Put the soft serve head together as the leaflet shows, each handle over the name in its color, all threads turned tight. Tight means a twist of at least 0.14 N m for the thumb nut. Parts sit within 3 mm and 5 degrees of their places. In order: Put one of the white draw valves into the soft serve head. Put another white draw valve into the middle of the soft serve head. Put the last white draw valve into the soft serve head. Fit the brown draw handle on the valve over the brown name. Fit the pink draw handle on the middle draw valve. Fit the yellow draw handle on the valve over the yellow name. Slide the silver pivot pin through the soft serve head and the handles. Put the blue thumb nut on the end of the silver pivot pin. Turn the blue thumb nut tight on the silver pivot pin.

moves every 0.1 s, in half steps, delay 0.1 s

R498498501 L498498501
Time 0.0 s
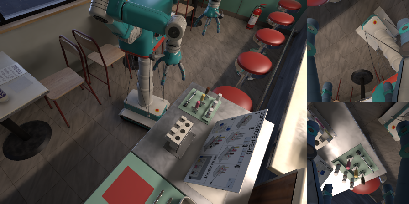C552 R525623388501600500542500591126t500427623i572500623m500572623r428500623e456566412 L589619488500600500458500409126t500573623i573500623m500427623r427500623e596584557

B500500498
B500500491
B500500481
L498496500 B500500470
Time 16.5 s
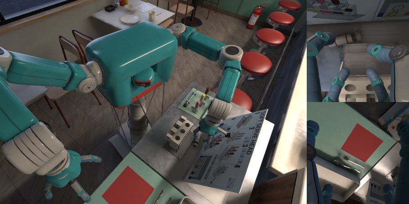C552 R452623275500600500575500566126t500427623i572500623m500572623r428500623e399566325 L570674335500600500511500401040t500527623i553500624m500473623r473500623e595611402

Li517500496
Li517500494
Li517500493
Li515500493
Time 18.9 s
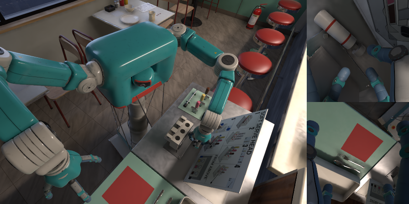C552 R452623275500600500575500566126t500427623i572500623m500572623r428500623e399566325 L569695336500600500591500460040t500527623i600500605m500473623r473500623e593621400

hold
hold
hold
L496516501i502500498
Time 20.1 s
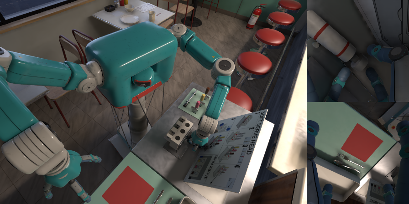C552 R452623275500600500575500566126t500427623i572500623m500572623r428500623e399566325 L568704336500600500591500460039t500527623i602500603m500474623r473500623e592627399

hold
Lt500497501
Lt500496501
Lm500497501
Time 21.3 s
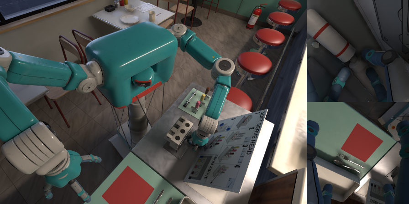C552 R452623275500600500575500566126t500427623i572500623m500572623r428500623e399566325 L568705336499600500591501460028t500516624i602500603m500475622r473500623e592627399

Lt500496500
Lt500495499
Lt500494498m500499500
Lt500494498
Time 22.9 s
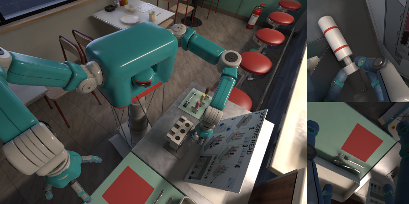C552 R452623275500600500575500566126t500427623i572500623m500572623r428500623e399566325 L572692343500600500599500484019t500502621i602500603m500469624r473500623e600617407

L515468555500474500500
L519478558500474500500
L519482556500476500500
L516478551500482500500
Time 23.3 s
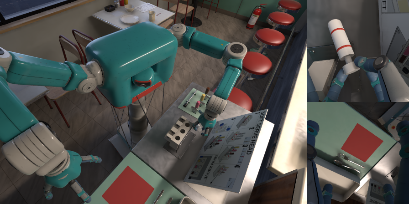C552 R452623275500600500575500566126t500427623i572500623m500572623r428500623e399566325 L576687353500600500600500504020t500502620i602500603m500469624r473500623e607613417

L518478537500488500500t500502502
L514494520t500503502
L508510510t500504502
L501514504t500503502
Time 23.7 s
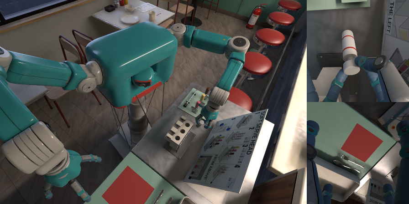C552 R452623275500600500575500566126t500427623i572500623m500572623r428500623e399566325 L579685360500600500599500511021t500505622i602500603m500470624r473500623e610612422

L500510502
Lt500499500
hold
hold
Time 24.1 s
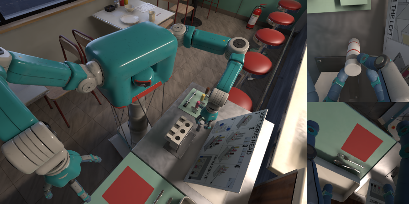C552 R452623275500600500575500566126t500427623i572500623m500572623r428500623e399566325 L580687360500600500599500511022t500507623i602500603m500472623r473500623e610613422

L488498491
L476500482
L470496478
L472492479
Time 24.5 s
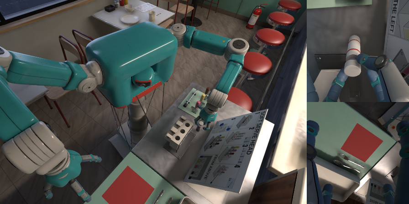C552 R452623275500600500575500566126t500427623i572500623m500572623r428500623e399566325 L576687358500600500599500511021t500507623i602500603m500472623r473500623e608613418

L472492479
L465492469t500493496e476492465
L462492464t500489494e478496466
L460492461t500489494e477500468
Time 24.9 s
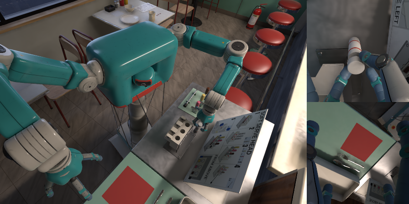C552 R452622276500600499575500566126t500427623i572500623m500572623r428500623e399566325 L574687356500600501600500509018t500514626i602500603m500482622r473500623e606612415

Lt500491496
L496498493502500499500
L498498493502498499500m500493501
hold
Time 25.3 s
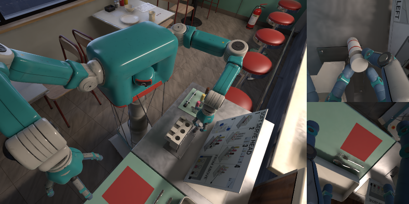C552 R452623275500600500575500566126t500427623i572500623m500572623r428500623e399566325 L574686356498600500600502505019t500513625i602500603m500480622r473500623e607612417

L489500495
hold
Lt500492496
L493498496m500499500
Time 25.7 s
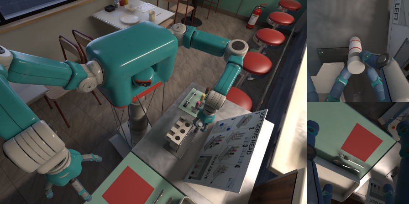C552 R452623275500600500575500566126t500427623i572500623m500572623r428500623e399566325 L574686356499600501600501507019t500512625i602500603m500480623r473500623e607612417

hold
L494498499
L496496499
hold
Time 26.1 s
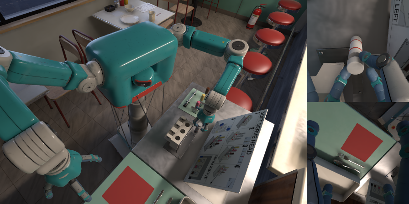C552 R452623275500600500575500566126t500427623i572500623m500572623r428500623e399566325 L574686356499600501600501508019t500511624i602500603m500478623r473500623e607612417

L498496501
L500496502
L501496502
L510496509499500498500
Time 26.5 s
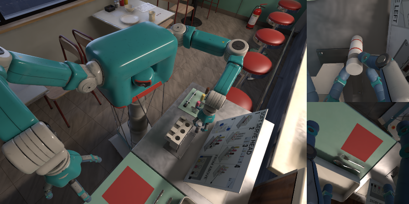C552 R452623275500600500575500566126t500427623i572500623m500572623r428500623e399566325 L575686356499600501600501508020t500509624i602500603m500476624r473500623e607612417

L519496513t500495497m500505498
L523498516t500495497
L517500513t500495497m500505498
L511502507
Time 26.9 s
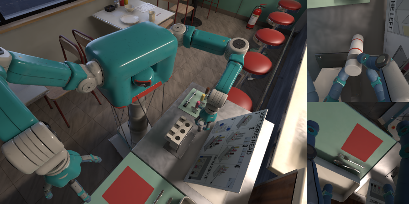C552 R452623275500600500575500566126t500427623i572500623m500572623r428500623e399566325 L579686359500600500600500508020t500508623i602500603m500474624r473500623e609612421

L505502503
hold
L500498502
hold
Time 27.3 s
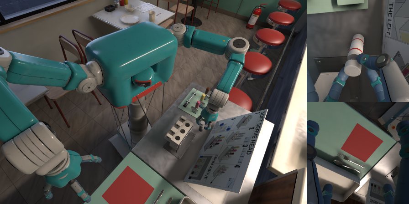C552 R452623275500600500575500566126t500427623i572500623m500572623r428500623e399566325 L580687359500600500600500508020t500507622i602500603m500474624r473500623e610612421

hold
L507500504
L515502506
L517502504
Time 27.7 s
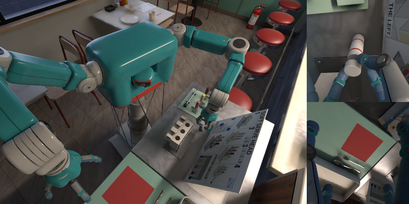C552 R452623275500600500575500566126t500427623i572500623m500572623r428500623e399566325 L581687360500600500600500508020t500507622i602500603m500474623r473500623e610612422

L514500503
hold
L501498502
hold
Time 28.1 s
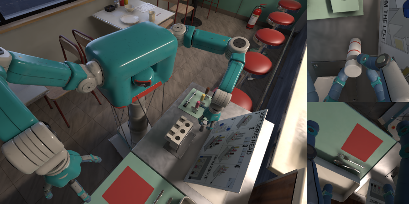C552 R452623275500600500575500566126t500427623i572500623m500572623r428500623e399566325 L583687360500600500600500508020t500507622i602500603m500474623r473500623e611612423

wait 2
Lt500503500i496500504m500497500r496500500
Li495500505
Lt500503500m500498499
Lt500503499i495500504m500497499r496500500
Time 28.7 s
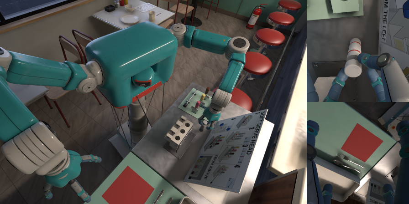C552 R452623275500600500575500566126t500427623i572500623m500572623r428500623e399566325 L583688360500600500600500508024t500510622i598500606m500472623r471500623e611612423

Lt500503499i495500504m500496500r496500500
Lt500503499i495500504m500495500r496500500
Lt500503499i495500504m500495501r496500500
Lt500504500i495500504m500495501r496500500
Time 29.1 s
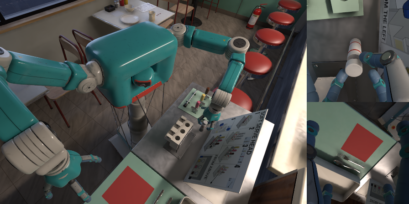C552 R452623275500600500575500566126t500427623i572500623m500572623r428500623e399566325 L583688360500600500600500508031t500513621i593500611m500468623r467500623e611612423

Lt500505500i495500504m500495500r496500500
Lt500506501i495500504m500496500r496500500
L500498502t500506501i495500504m500496500r496500500
Lt500506501i494500503m500497500
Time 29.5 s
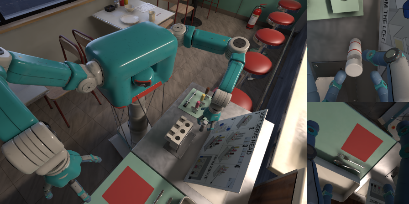C552 R452623275500600500575500566126t500427623i572500623m500572623r428500623e399566325 L583688360500600500600500508042t500519621i588500615m500463623r462500623e611612423

L500494502t500519501i474500509
L496476501498508500500t500518501i458500508m500498500
L492460500498520500500i462500505
L492464500500546500500t500506500i473500500
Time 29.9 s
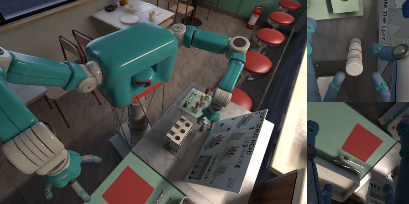C552 R452623275500600500575500566126t500427623i572500623m500572623r428500623e399566325 L583685360500600500600500504062t500536623i559500625m500461623r460500623e611610424

L494480501500572498500
L496490501500586500500
L496492501500588500500
L498492501500588500500
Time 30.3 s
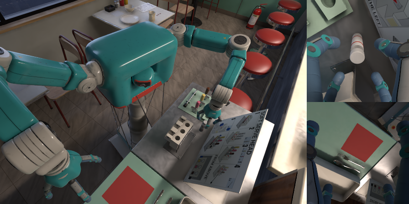C552 R452623275500600500575500566126t500427623i572500623m500572623r428500623e399566325 L582681360500600500588500453065t500539623i540500623m500460623r460500623e611610424

L495490503500586498500
L498490501500582498500
L498492501500574500500
L498494501500562500500
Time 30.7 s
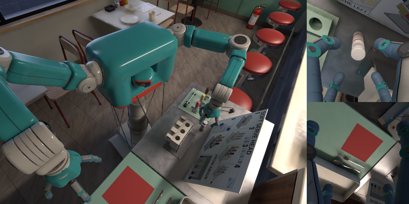C552 R452623275500600500575500566126t500427623i572500623m500572623r428500623e399566325 L581679360501600500545499411065t500539623i540500623m500460623r460500623e611610424

L498494501500550500500
L498494500500534500500
L498496501500520500500
L498498501500510500500
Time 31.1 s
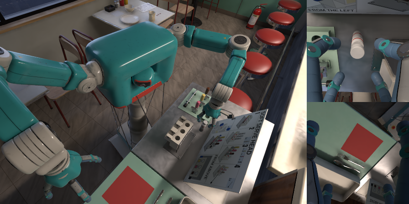C552 R452623275500600500575500566126t500427623i572500623m500572623r428500623e399566325 L581679360500600500514500401065t500539623i540500623m500460623r460500623e611610424

hold
hold
L503510503t500496500i495500500m500504500r504500500e500500500
L507524506t500488500i488500500m500512500r512500500
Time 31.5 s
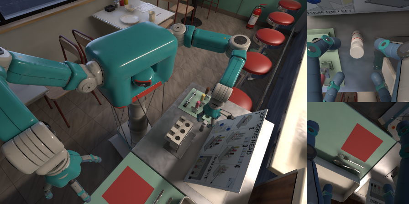C552 R452623275500600500575500566126t500427623i572500623m500572623r428500623e399566325 L581679360500600500511500401065t500539623i540500623m500460623r460500623e611610424

L505528503i488500500m500512500r512500500
L501526502t500488500i487500500m500512500r512500500
L500518502t500488500i487500500m500513500r512500500
L498508501t500488500i487500500m500513500r512500500
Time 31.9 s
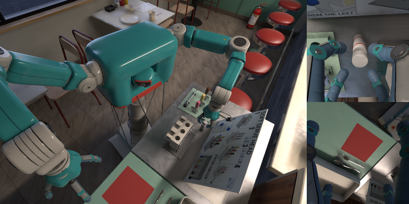C552 R452623275500600500575500566126t500427623i572500623m500572623r428500623e399566325 L582685361500600500511500401040t500526623i527500624m500472623r472500623e611613424

Lt500489500i488500500m500512500r512500500
Lt500493497i488500495m500511495r511500495
Lt500499500i496500499m500502499r503500499
L500498500t500491495i487500493m500514493r513500493
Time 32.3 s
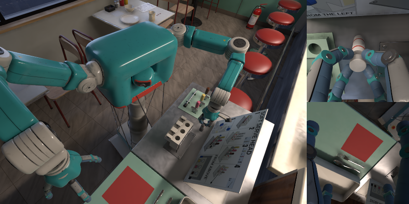C552 R452623275500600500575500566126t500427623i572500623m500572623r428500623e399566325 L582686361500600500511500401020t500516623i516500623m500483623r482500623e611613424

Lt500481490i475500485m500526485r526500485
L500492502t500473482i464500472m500537472r537500472
L497472503t500479487i471500480m500530480r530500480
L493446504t500483490i476500485m500526485r525500485
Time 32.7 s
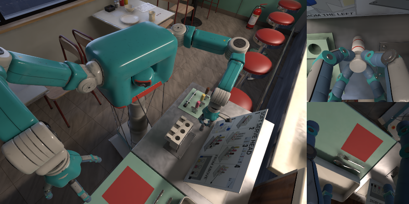C552 R452623275500600500575500566126t500427623i572500623m500572623r428500623e399566325 L582685361500600500511500401017t500515622i514500622m500484622r484500622e611612424

L471422509i477500486m500525486r524500486
L447406516t500484491m500524486r523500487
L428400517t500483490m500525484r525500485
L420404507t500482488i475500483m500527482r527500483
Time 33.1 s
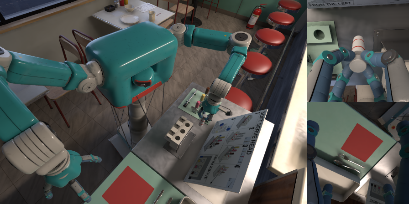C552 R452623275500600500575500566126t500427623i572500623m500572623r428500623e399566325 L574669363500600500511499401017t500515622i514500622m500484623r483500623e610602424

L414426475t500480487i473500481m500529480r529500481
L412454441t500479487i472500480m500530479r530500480
L416480422e429486410
L427494420i471500480
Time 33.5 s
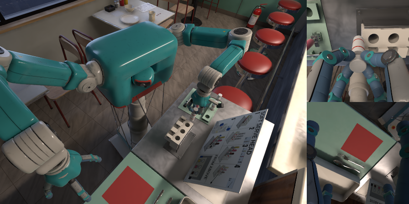C552 R452623275500600500575500566126t500427623i572500623m500572623r428500623e399566325 L556655355500600500511500401017t500515622i514500622m500484623r484500622e598596409

L438498427t500482489i474500483m500528482r527500483
L447498438t500480488i473500482m500529481r528500482
L459498451t500485492i480500488m499522487r522500488
L468498461
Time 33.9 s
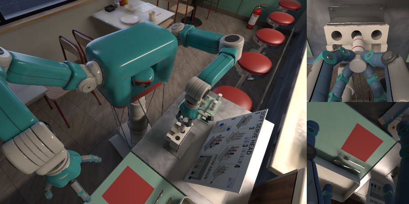C552 R452623275500600500575500566126t500427623i572500623m500572623r428500623e399566325 L543655340500600500511500401017t500515622i514500622m500484623r484500622e585597396

L478498474m499522487
L485498484
hold
hold
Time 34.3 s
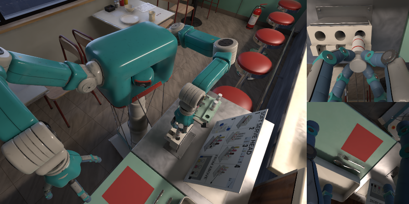C552 R452623275500600500575500566126t500427623i572500623m500572623r428500623e399566325 L539656334500600500511500401018t500515623i514500622m500484623r483500623e580597393

Lt500485492i481500489m499522488r521500488
hold
hold
L501506496502498500500
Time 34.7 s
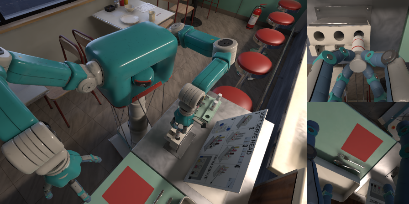C552 R452623275500600500575500566126t500427623i572500623m500572623r428500623e399566325 L539656334500600500511500401018t500515623i515500623m500484623r483500623e581597393

L506512491
L506516493
L503516497
L500518500i481501490m499521488
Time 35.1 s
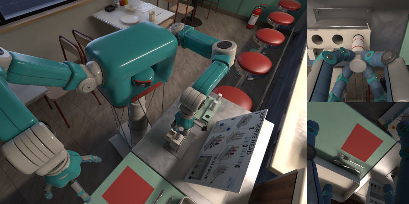C552 R452623275500600500575500566126t500427623i572500623m500572623r428500623e399566325 L540659333500600501512501401018t500515623i515500623m500484623r483500623e580600392

L500522500
L500532502i480501489m499523487r522501488
L500546502t500483490i477501487m499525485r524501486
L500554502t500481488i474501484m499528482r527501483
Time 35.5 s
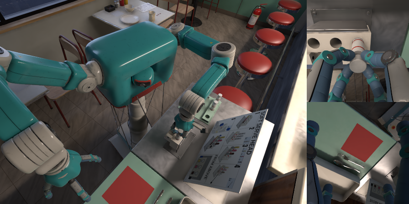C552 R452623275500600500575500566126t500427623i572500623m500572623r428500623e399566325 L540665333500600500512500401017t500515622i515500623m500484623r484500622e580603392

L500554502t500480487i473501482m499529481r528501481
L500548502m499529481
L500542502t500480487m499529480r529501481
L500538500t500479486i472501481m499530479r529501480
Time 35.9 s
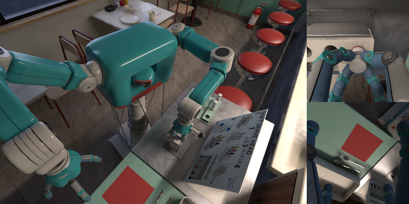C552 R452623275500600500575500566126t500427623i572500623m500572623r428500623e399566325 L540673333500600500512500401017t500515622i514500622m500484623r484500622e580608391

L500534502m499531479r530501480
L500524502i471501480m499531478
Li469500477m500532477r531500478
Lt500478485i468500476m500533476r532500477
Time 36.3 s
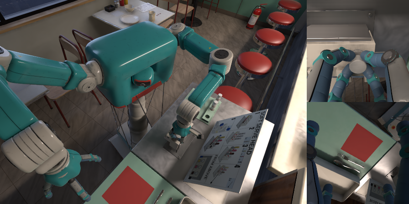C552 R452623275500600500575500566126t500427623i572500623m500572623r428500623e399566325 L540675333500600500512500401017t500514622i514500622m500484622r484500622e580609391

Lt500477485r533500476
L501518502t500482490i474500483m500527483r526500484
L500508500t500494497i490500496m500510496r510500496
L500498500t500501500i501500500m500499500r499500500
L500496500t500502500i502500500m500498500r498500500
L500494500t500503500i503500500m500497500r497500500
L500474502500498500500t500504500i503500500m500497500r497500500
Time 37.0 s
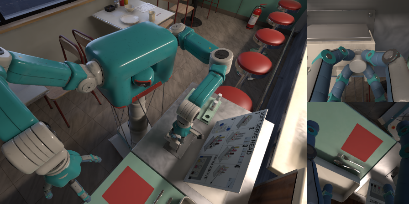C552 R452623275500600500575500566126t500427623i572500623m500572623r428500623e399566325 L540675333500600501512501401022t500517622i516500623m500482623r481500623e580608391

L504452507t500513500i514500500m500487500r487500500
L528452536500500500500t500521501i522500500m500480500r480500500
L556468565
L578490583i513500500m500488500
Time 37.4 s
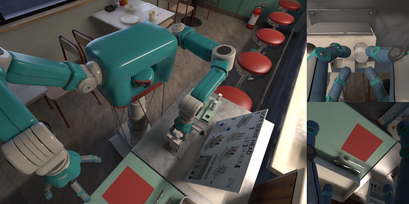C552 R452623275501600500575500566126t500427623i572500623m500572623r428500623e399566325 L544667337500600501513501401050t500532623i530500623m500469623r468500623e588603397

L587506590i506500500r495500500
L589514588500502500500
L588514586t500501500
L588514588
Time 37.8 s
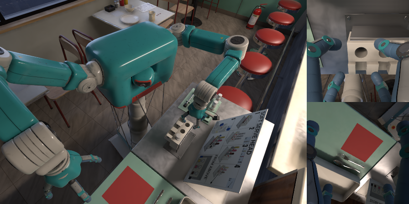C552 R452623275500600500575500566126t500427623i572500623m500572623r428500623e399566325 L563669356500600500512500401065t500539623i539500623m500461623r461500623e606603416

L589514588
L588514586
L587514583e534496605
L580512577500500498500
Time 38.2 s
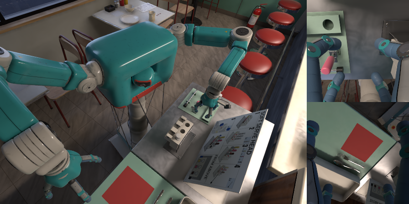C552 R452623275500600500575500566126t500427623i572500623m500572623r428500623e399566325 L582672375500600500512500401065t500540623i539500623m500461623r461500623e616603439

L573512572
L563512563
L555510553500502500500
L543510542
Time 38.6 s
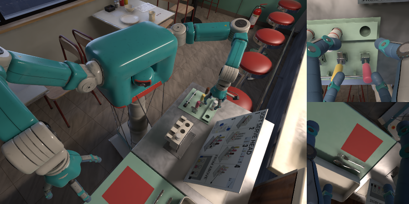C552 R452623275500600500575500566126t500427623i572500623m500572623r428500623e399565325 L597676389501600500512500401065t500540623i539500623m500461623r461500623e618603457

L533508533
L521506522
L513502514
hold
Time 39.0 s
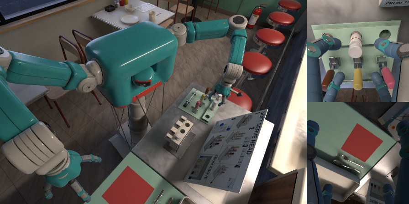C552 R452623275500600500575500566126t500427623i572500623m500572623r428500623e399565325 L603678395500600500511500401065t500540623i539500623m500461623r461500623e618604463

L501498502
hold
hold
L499512498t500491500i492500500m500508500r508500500
L500526498t500488500i488500500m500512500r512500500
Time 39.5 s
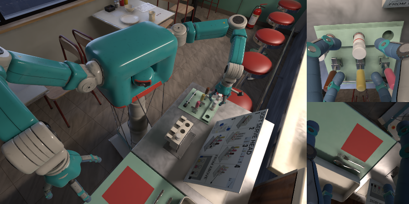C552 R452623275500600500575500566126t500427623i572500623m500572623r428500623e399565325 L604678396500600500511500401065t500540623i539500623m500461623r461500623e618604463

L500528498t500488500i488500500m500512500r512500500
L500524500t500487500i488500500m500512500r512500500
L500516502t500488500i488500500m500512500r512500500
L498508501t500487500i488500500m500512500r512500500
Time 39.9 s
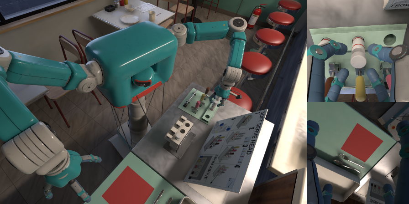C552 R452623275500600500575500566126t500427623i572500623m500572623r428500623e399565325 L604684396500600501511500401037t500524623i526500623m500474623r474500623e619607462

Lt500494500i489500500m500511500r511500500
Lt500495500i495500500m500505500r505500500
L500498500t500498499i499500499m500502499r502500499
Lt500488493i486500492m500516491r515500491
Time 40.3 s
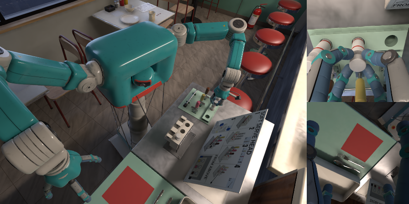C552 R452623275500600500575500566126t500427623i572500623m500572623r428500623e399565325 L604685395500600500511500401021t500516624i517500624m500482624r482500624e619607462

Lt500480487i475500483m500527482r527500482
L500494500t500480488i474500484m500528482r527500483
L498472500t500486493i482500490m500521488r520500489
L489448495t500485492i481500489m500524486r522500487
